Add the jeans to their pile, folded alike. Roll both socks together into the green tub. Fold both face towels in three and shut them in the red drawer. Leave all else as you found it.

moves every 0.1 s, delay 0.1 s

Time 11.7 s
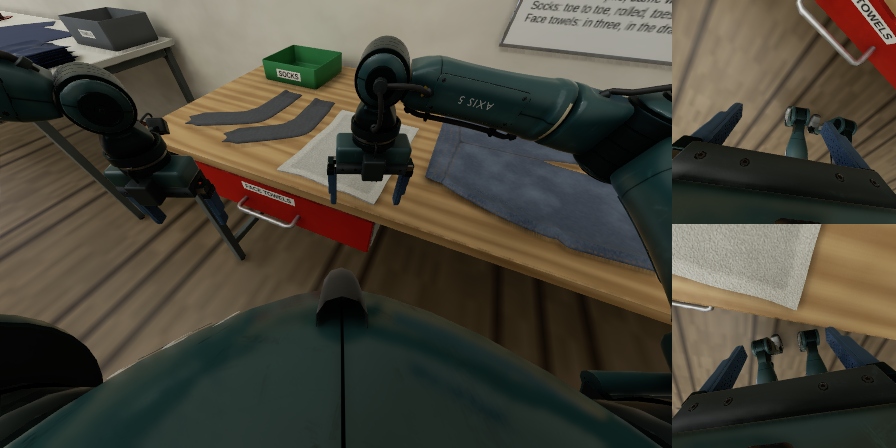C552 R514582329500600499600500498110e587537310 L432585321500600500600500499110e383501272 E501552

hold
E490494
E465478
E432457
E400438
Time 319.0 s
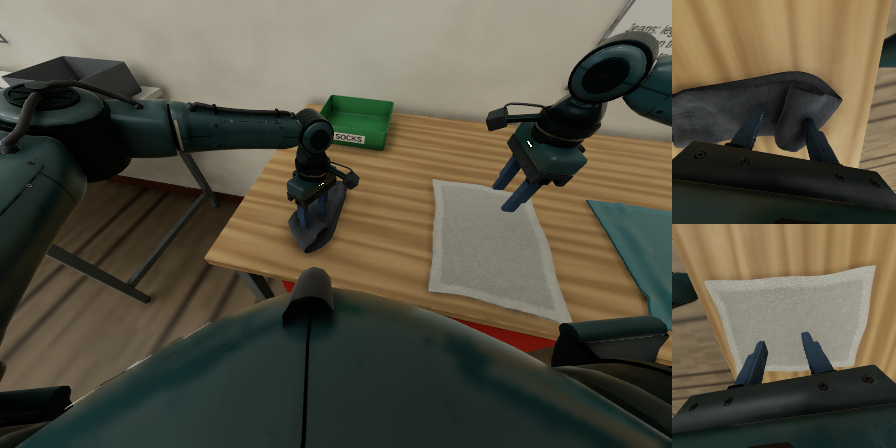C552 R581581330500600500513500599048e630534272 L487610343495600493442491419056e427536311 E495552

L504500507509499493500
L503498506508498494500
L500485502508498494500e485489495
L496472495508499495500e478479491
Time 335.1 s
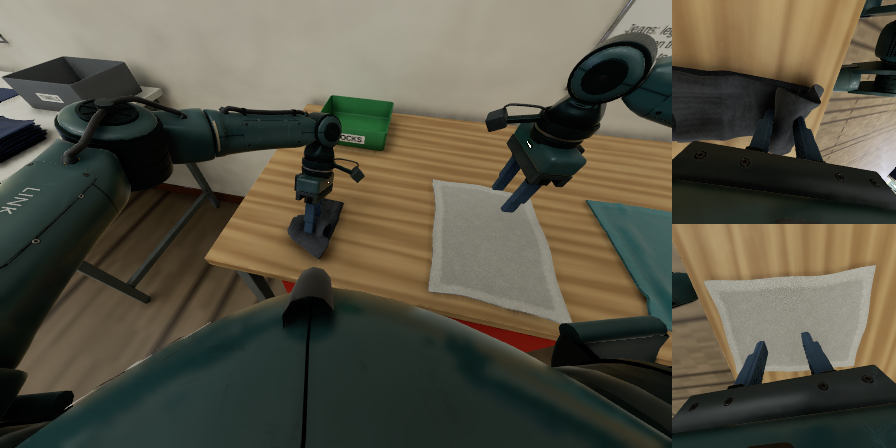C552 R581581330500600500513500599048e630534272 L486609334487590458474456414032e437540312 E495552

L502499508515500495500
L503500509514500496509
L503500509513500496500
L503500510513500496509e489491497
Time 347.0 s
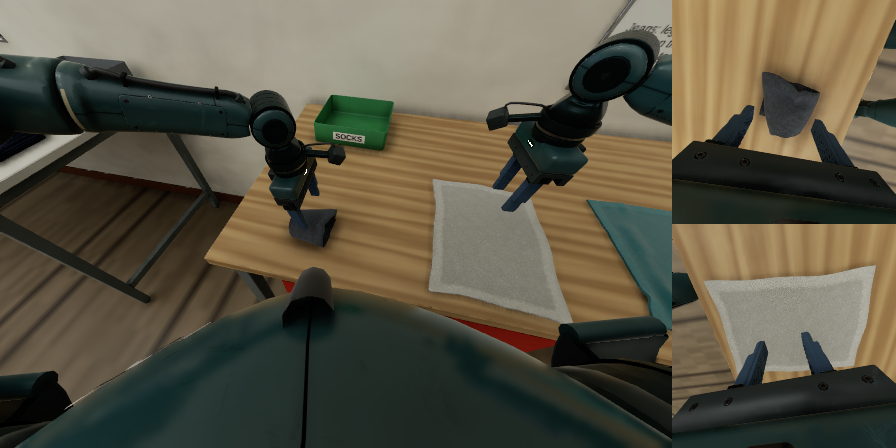C552 R581581330500600500513500599048e630534272 L485597338518598508478512403085e411522304 E495552

L495505499494497487507
L495505499495497488500
L495505499495497488506
L496504498494497487500
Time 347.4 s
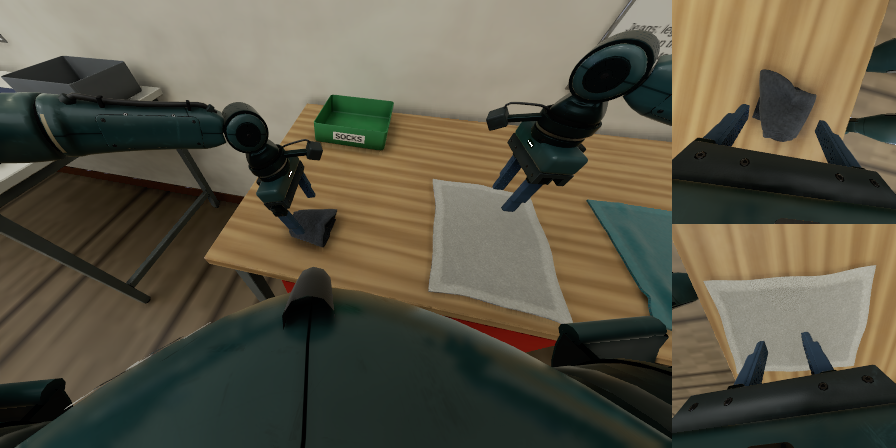C552 R581581330500600500513500599048e630534272 L483599337536593501484507402097e402530300 E495552

L496505499495497488500
L502511499497498492500
L508518498e504509503
L511521498
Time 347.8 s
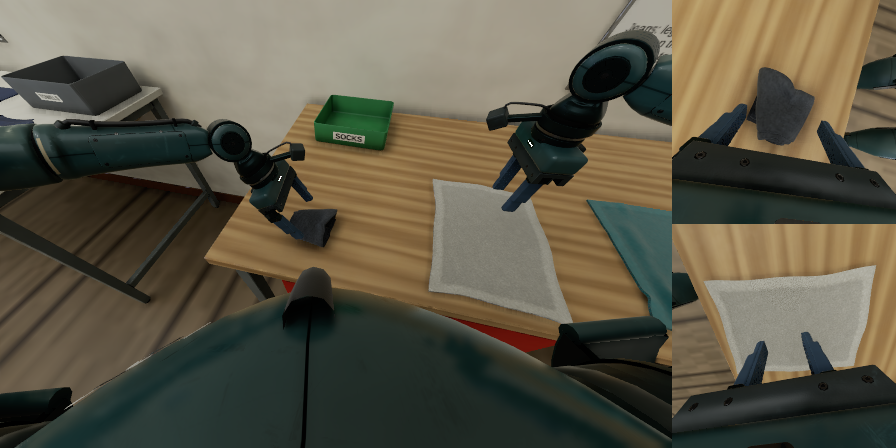C552 R581581330500600500513500599048e630534272 L483603337549587497489503401099e396537297 E495552

L510521499
L509522498
L509520499500500500496
L506513502
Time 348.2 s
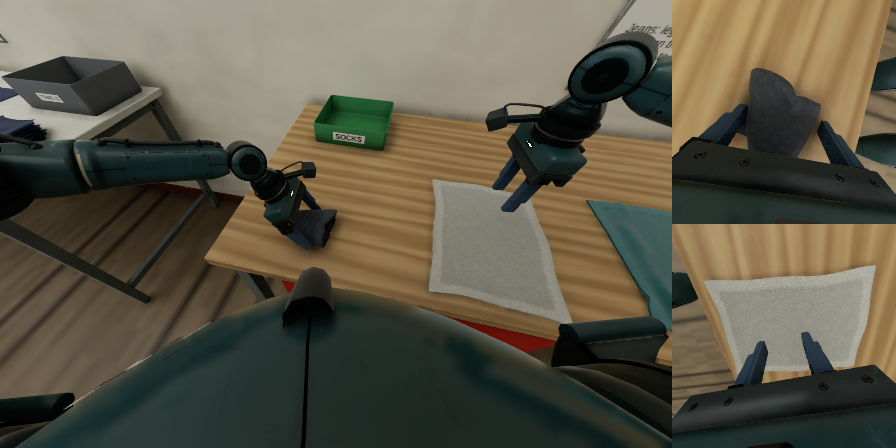C552 R581581330500600500513500599048e630534272 L487613336549587497488503401099e400541299 E495552

L503504505500500500496
L501501506
L501501507500500500496
L501500507
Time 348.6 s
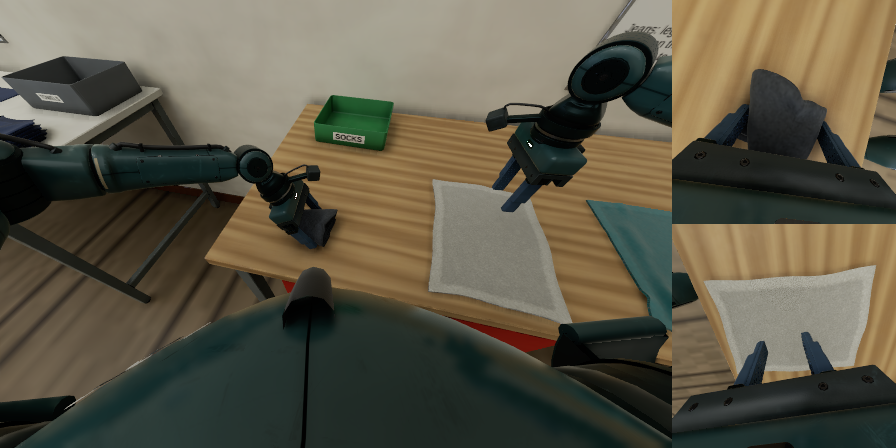C552 R581581330500600500513500599048e630534272 L489615338549587497488503401088e402544300 E495552

L501500507501500500496
L501500507
L501500507500500500496
L501500507
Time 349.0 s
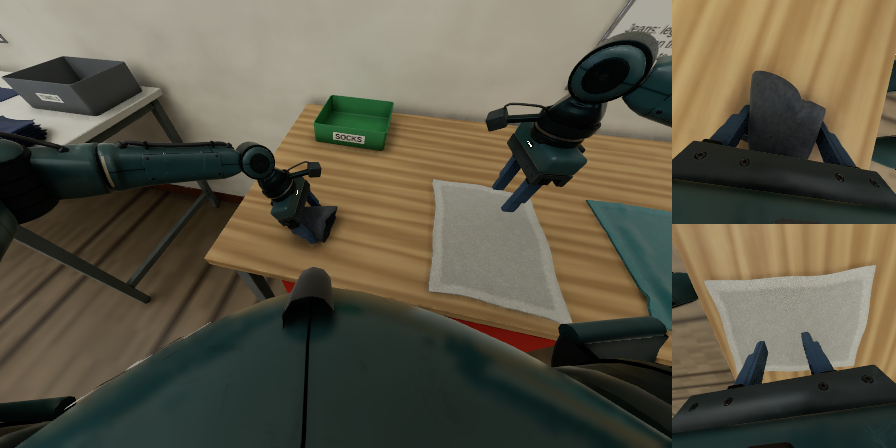C552 R581581330500600500513500599048e630534272 L489614341549587497488503401081e404544301 E495552

L501500506500500500496
L501500506
L501500506500500500496e506497504
L501501504e503497502
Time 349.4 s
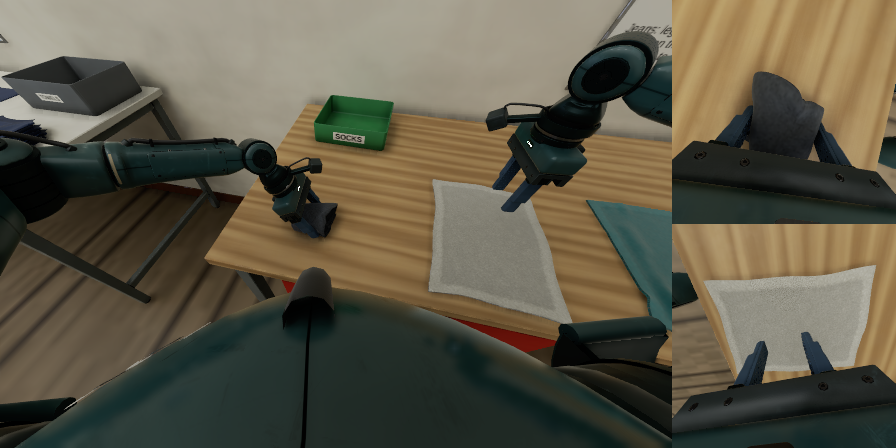C552 R581581330500600500513500599048e630534272 L489614343549587497488503401073e405544302 E495552

L500500502500500500496
hold
L500500500500500500496
hold
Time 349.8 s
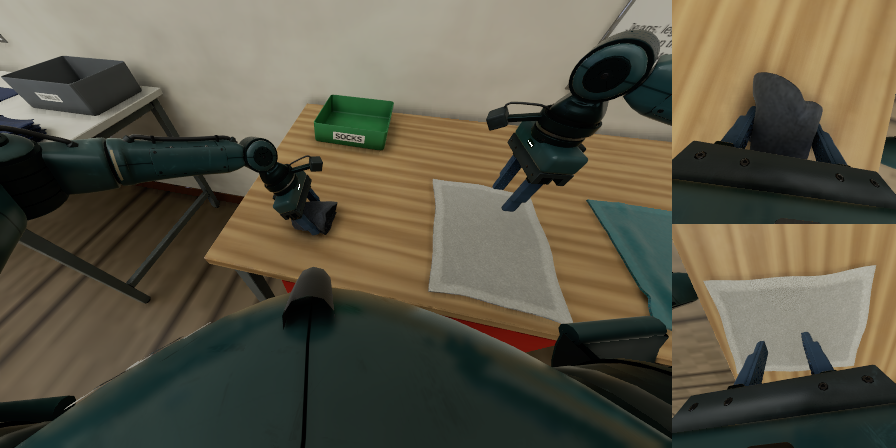C552 R581581330500600500513500599048e630534272 L489614344549587497488503401065e406544303 E495552

L500501500500500500496
hold
L500500500500500500496
hold
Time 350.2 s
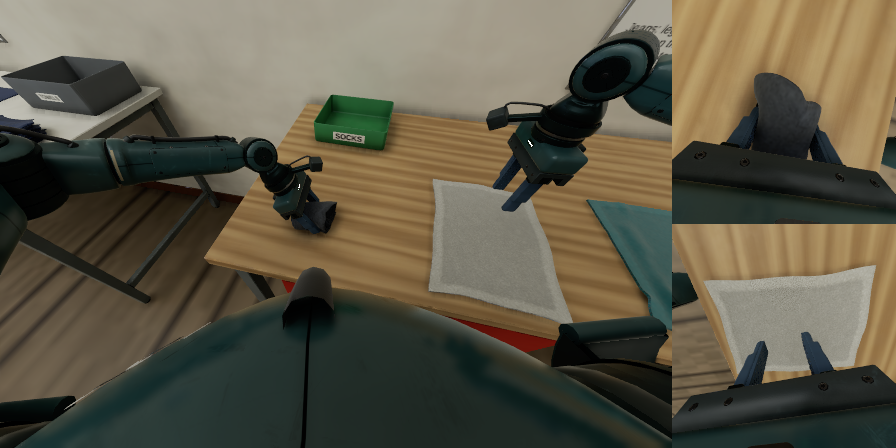C552 R581581330500600500513500599048e630534272 L489614344549587497488503401058e406544303 E495552

L500500500500500500496
hold
L500501500500500500496
hold
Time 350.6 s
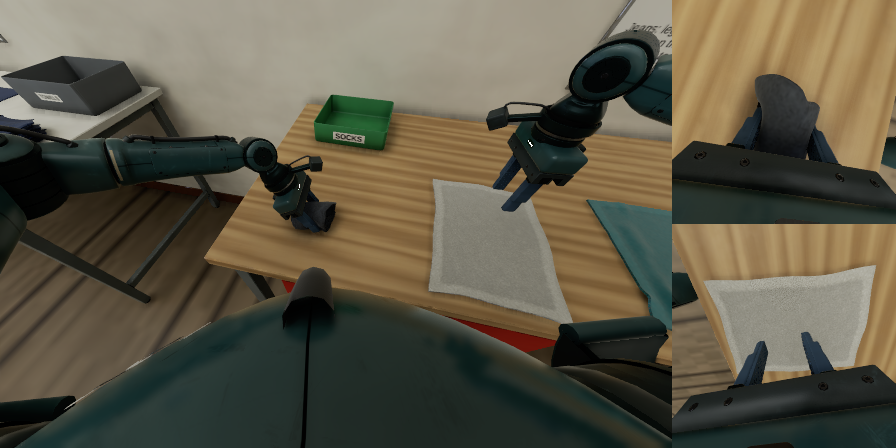C552 R581581330500600500513500599048e630534272 L489614344549587497488503401050e405544303 E495552

L500501500500500500496
hold
L500500499500500501496
hold
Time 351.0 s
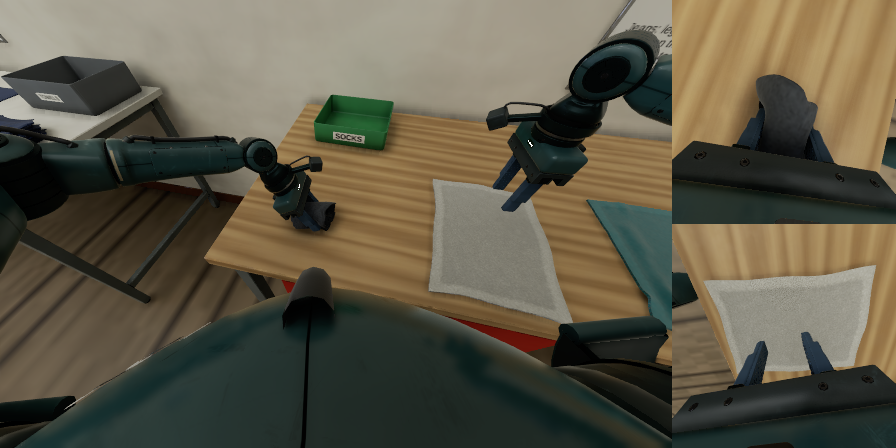C552 R581581330500600500513500599048e630534272 L489614344549587497488504401043e405544303 E495552

L500501500499500500496
hold
L500501500500500500496
hold
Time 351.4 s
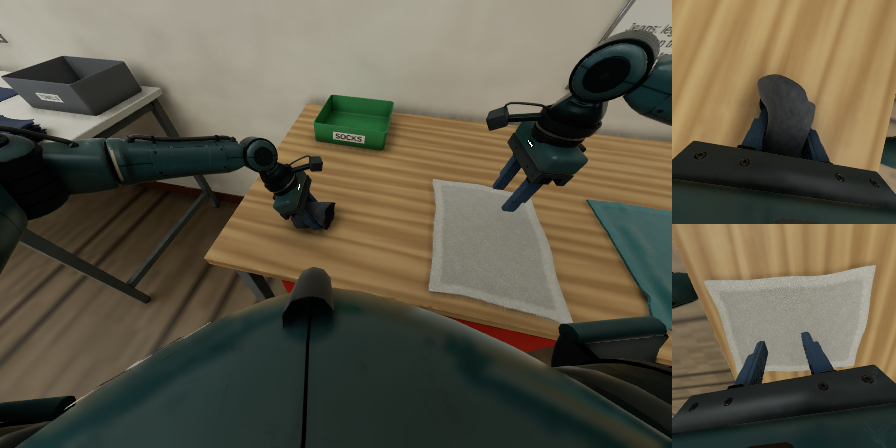C552 R581581330500600500513500599048e630534272 L489614344549587497488503401037e406544303 E495552

L500501500500500500496
hold
L500501500500500500496
hold
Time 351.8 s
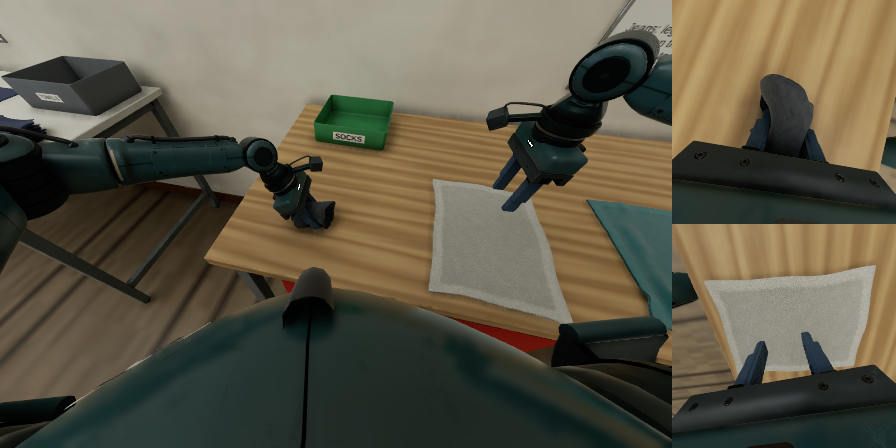C552 R581581330500600500513500599048e630534272 L489614344549587497488503401031e406544303 E495552

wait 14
L500500499
L500495499
L500489500
L500486501
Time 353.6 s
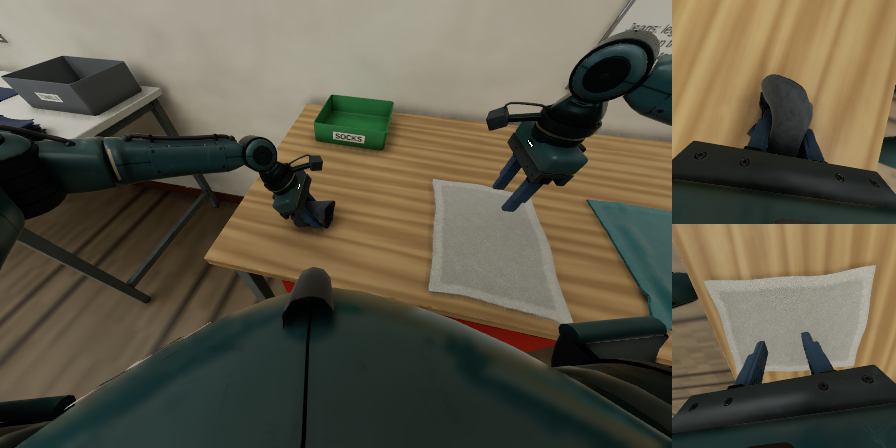C552 R581581330500600500513500599048e630534272 L489613344549587497488503401030e405543302 E495552

L499485500500499500500
L496482501500494500500
L494478501500488500500
L492477502500486500500
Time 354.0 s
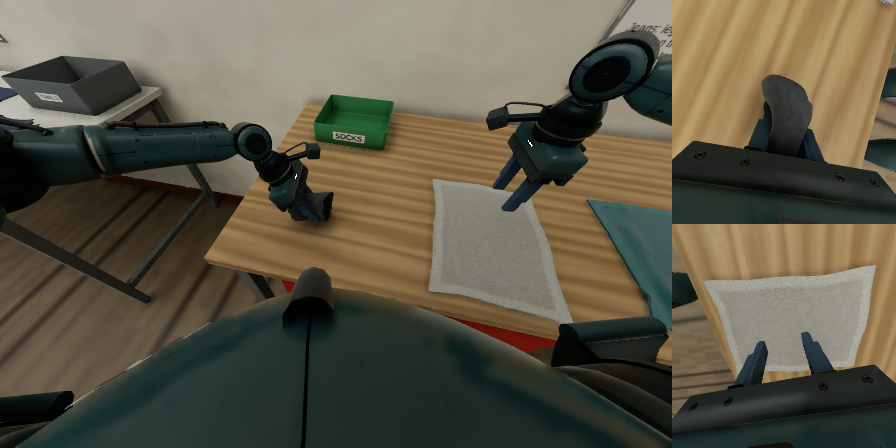C552 R581581330500600500513500599048e630534272 L488605344549587500494503400030e403540302 E495552

L492477502500485500500e489479492
L491477502500485500500e492478493
L491476502500485500500
L491477502499486500500
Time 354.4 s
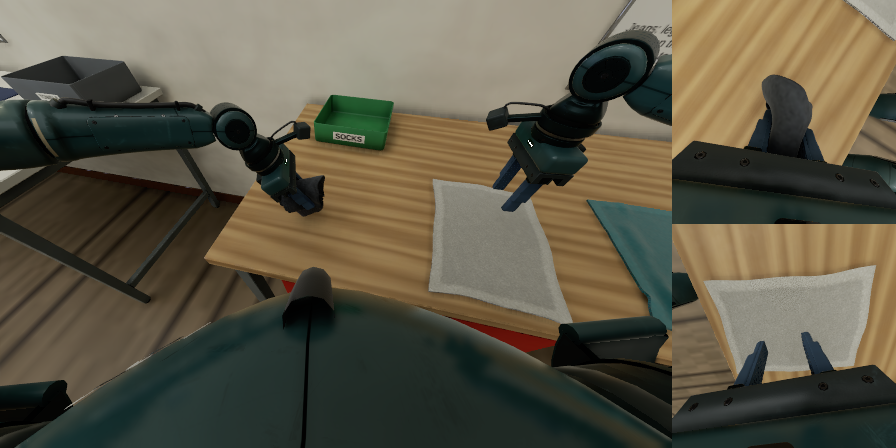C552 R581581330500600500513500599048e630534272 L485595345548587511516504401030e399532298 E495552

L492479502499487500500
L495487501500492500500
L498496500500497500500
L500500500
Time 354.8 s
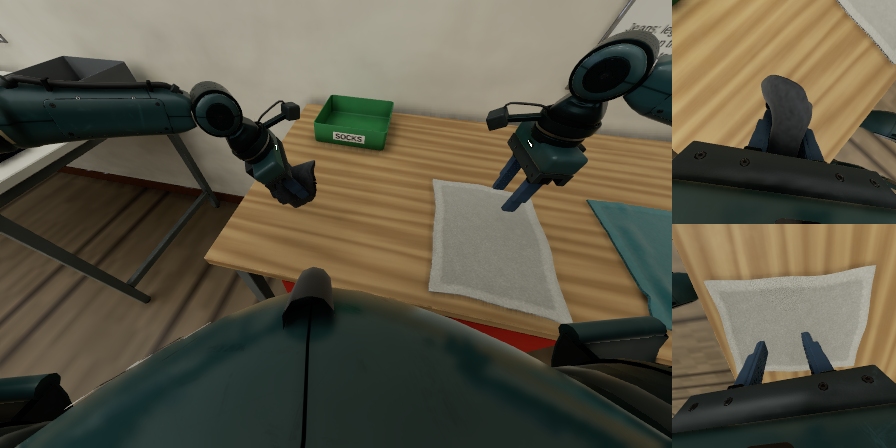C552 R581581330500600500513500599048e630534272 L482588345546587518531503405030e396526295 E495552

hold
hold
hold
hold
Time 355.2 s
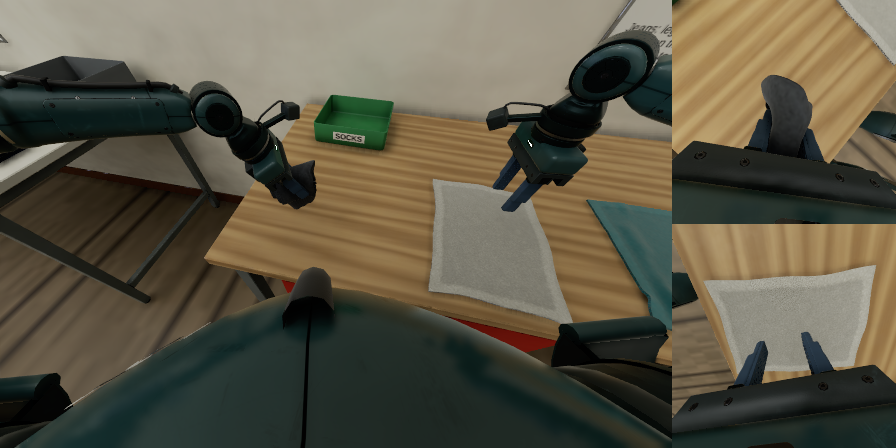C552 R581581330500600500513500599048e630534272 L482588345546587518531503405030e396526295 E495552

hold
hold
hold
hold
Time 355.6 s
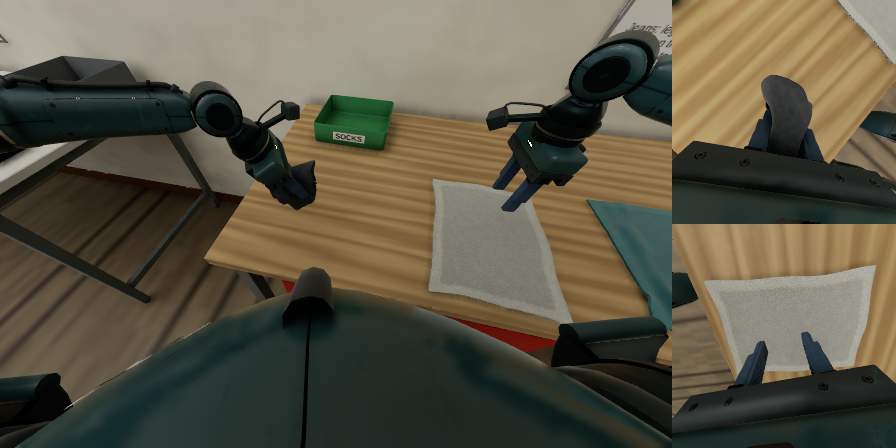C552 R581581330500600500513500599048e630534272 L482588345546587518531503405030e396526295 E495552

hold
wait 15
L501499502500499500500
L505498512500493500500
L509497522500486500500
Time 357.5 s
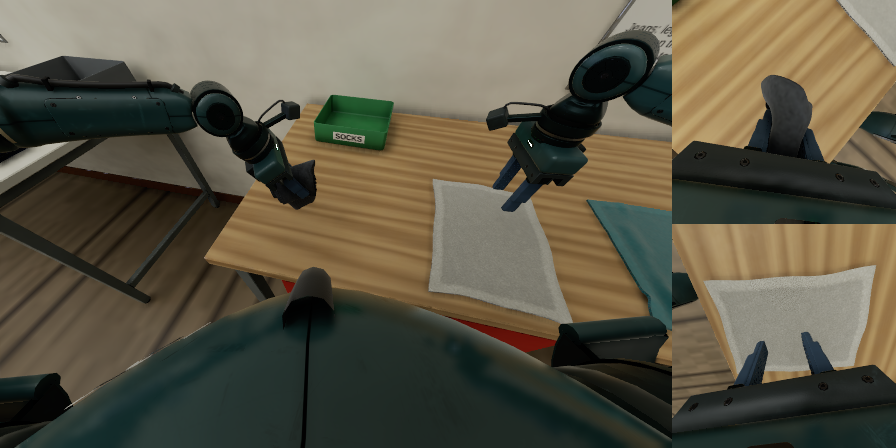C552 R581581330500600500513500599048e630534272 L482588346545587518533503406030e396526295 E495552

L511497527500483501500
L511496527500482500500e523488512
L511496527500482500500
L511496528501482500500
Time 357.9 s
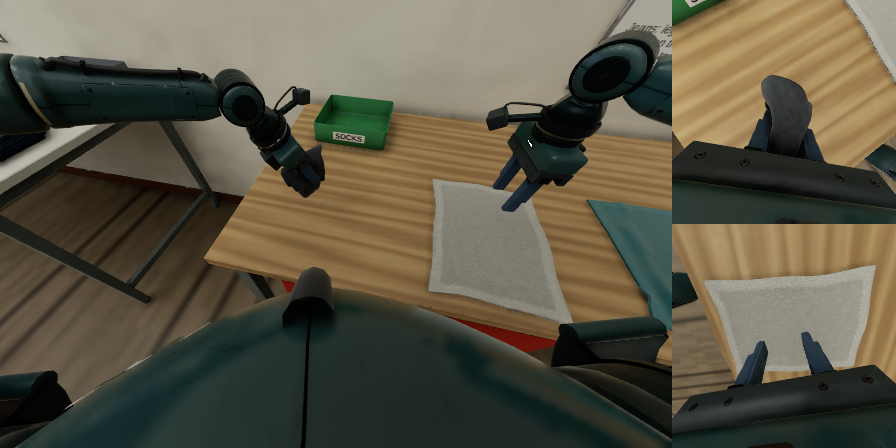C552 R581581330500600500513500599048e630534272 L487586358539587529555503417030e404522300 E495552

L511497527501482500500
L510496527500482500500
L510496527500483500500
L511496527500483500500
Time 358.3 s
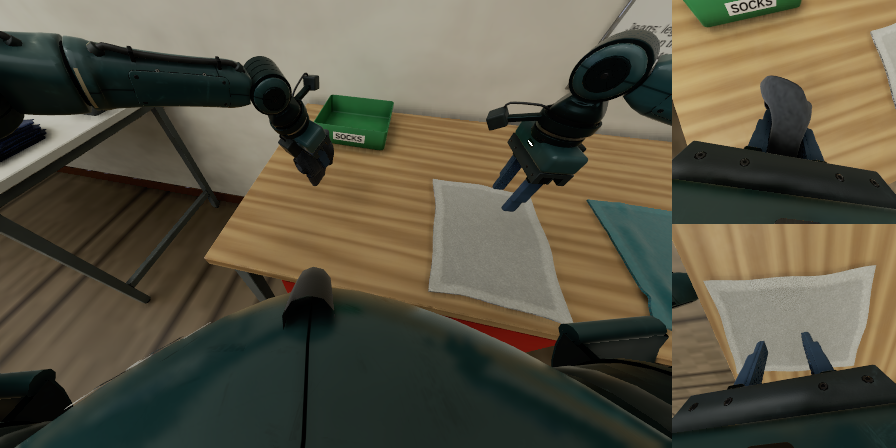C552 R581581330500600500513500599048e630534272 L492585369530587538575503434030e415520305 E495552

L511497526500482500500
L510497527500482500500e534497508
L510497526501483500500
L510496526501483501500
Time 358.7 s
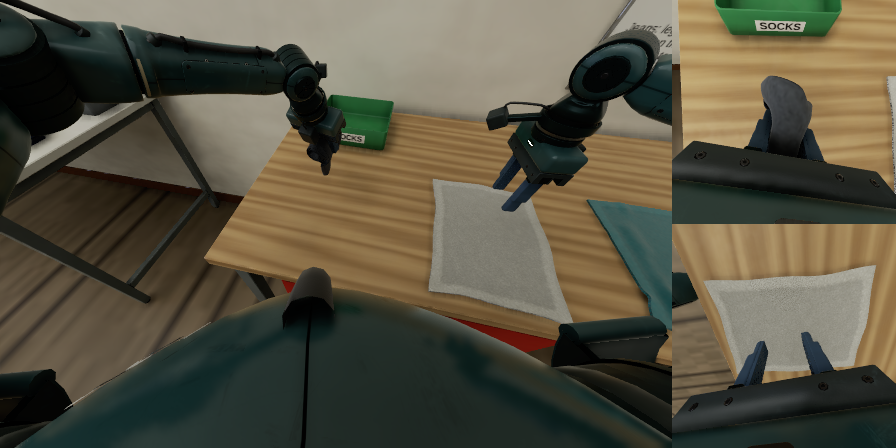C552 R581581330500600500513500599048e630534272 L496584381519588544590503456030e428519309 E495552

L510496526500482500500
L510496525500483500500
L506498515500490500500
L502499505
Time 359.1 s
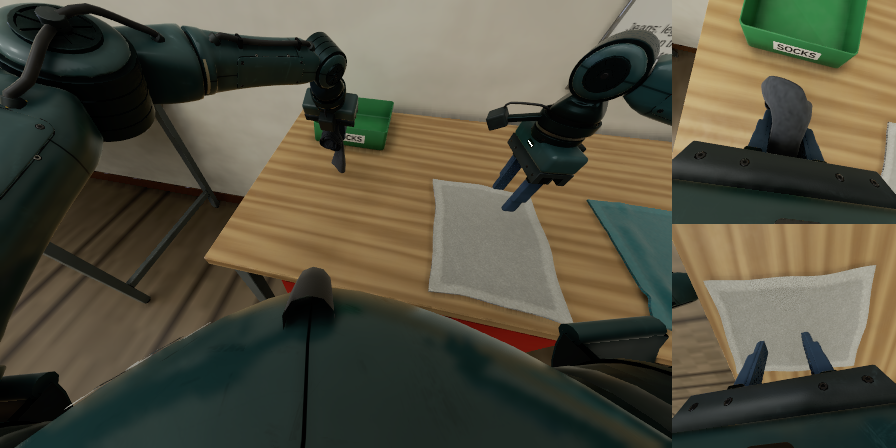C552 R581581330500600500513500599048e630534272 L500582391508588547598503479030e444522311 E495552

hold
L500500500501500500500
hold
hold
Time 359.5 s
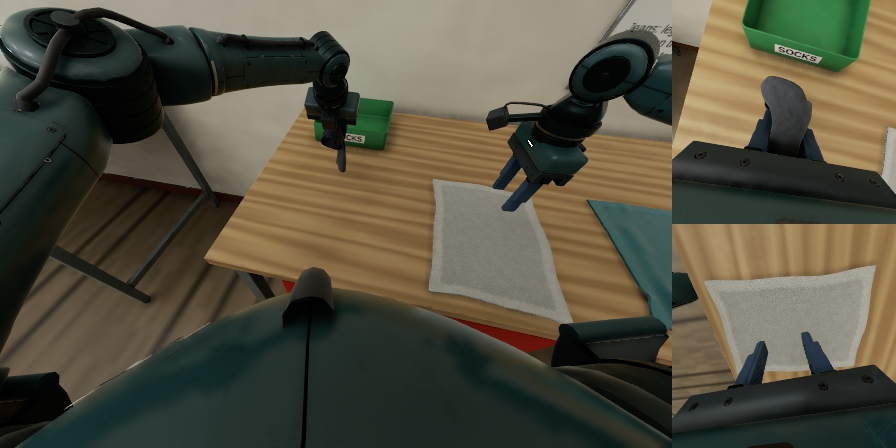C552 R581581330500600500513500599048e630534272 L500582392507587548598503480030e446523311 E495552

hold
hold
hold
hold
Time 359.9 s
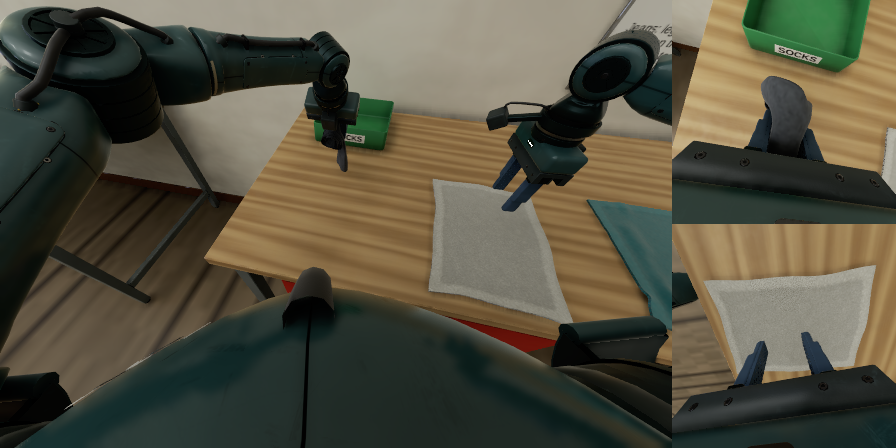C552 R581581330500600500513500599048e630534272 L500582392507587548598503480030e446523311 E495552

hold
L499500500 B500500499
L497500500500499500500 B500500498
L496500500 B500500496
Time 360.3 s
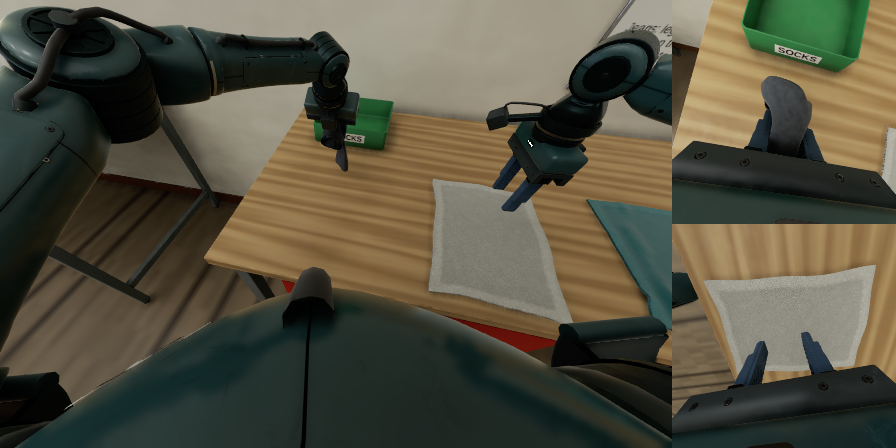C552 R581581330500600500513500599048e630534272 L500582392507587548598503480030e446523311 E495552

L495499499500499500500 B500500495
L493499499500499500500 B500500495
L492500500500499500500 B500500494
L491500500500498500500 B501500493
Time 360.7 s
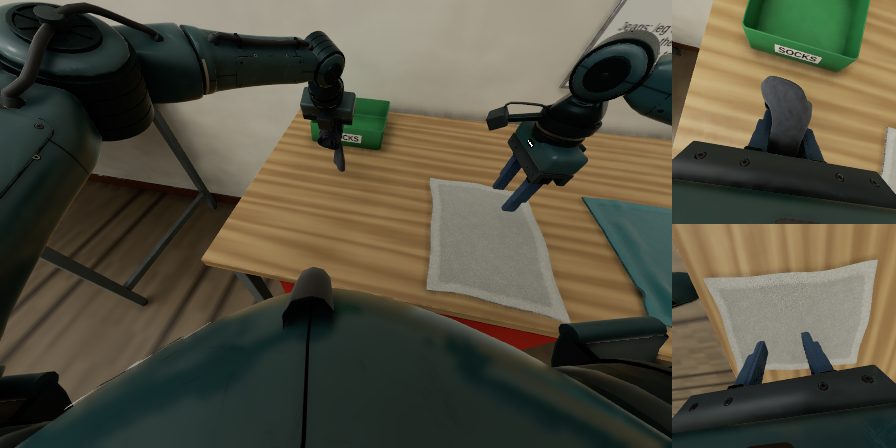C552 R581581330500600500513500599048e629534272 L497582391506587548598503481030e443522311 E495552

L491500499500498500500 B501500491
L489500499500498500500 B501500490
L488500499500498500500 B500500489
L487500499500498500500e491494498 B500500489
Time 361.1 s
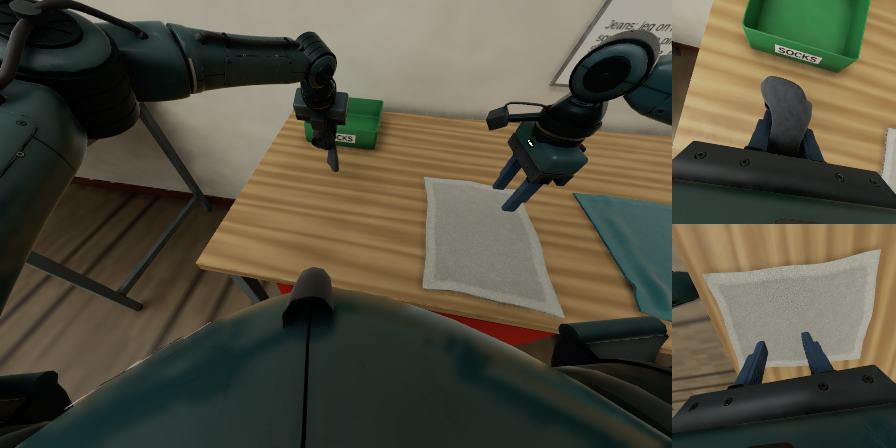C552 R581581330500600500513500599048e629534273 L493582391505587549599503484030e440521310 E495552

L485500499500497500500 B500501488
L485500498500497500500 B501501486
L483500498500497500500 B501500485
L483500498500497500500 B501500485
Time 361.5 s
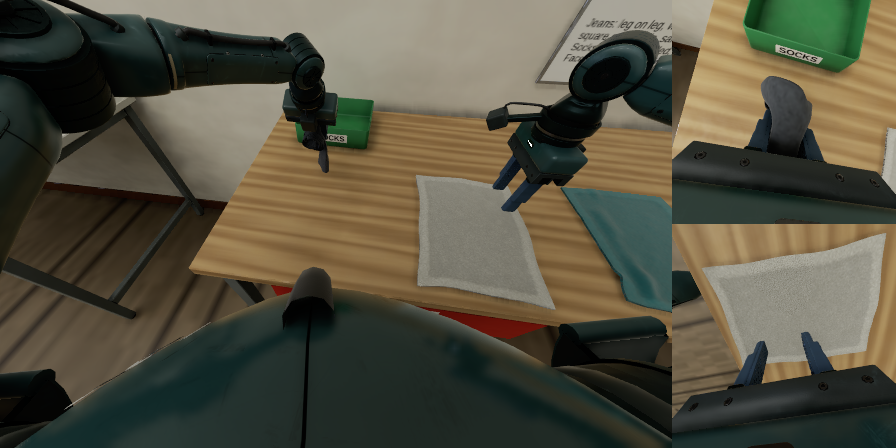C552 R581581330500600500513500599048e629534273 L487582391504587549599503488030e436519309 E495552

L482500497499496500500 B500500484
L481499497499496500500 B500501483
L480499497500496500500 B501501482
L479500496500497500500 B501501482
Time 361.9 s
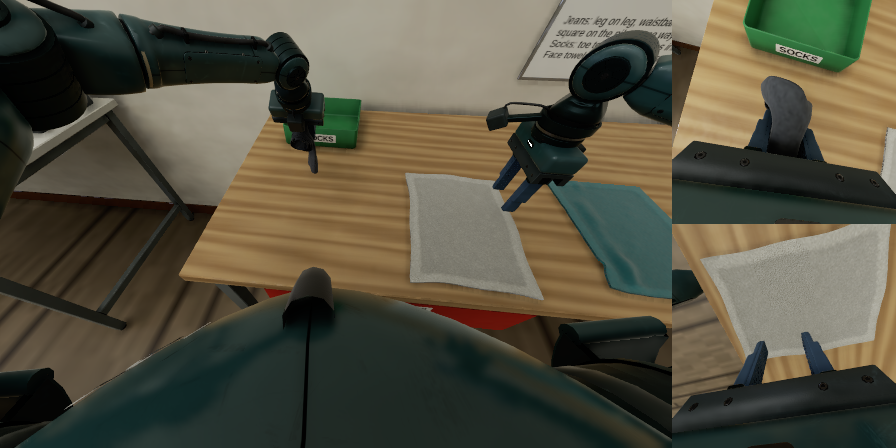C552 R581581330500600500513500599048e630534272 L478582389501587549600503494030e428518308 E495552

L478501496500496500500e486493495 B501500481
L478500495500496500500 B501500480
L478499494500496501500 B501500479
L476500494500496501500 B501501479
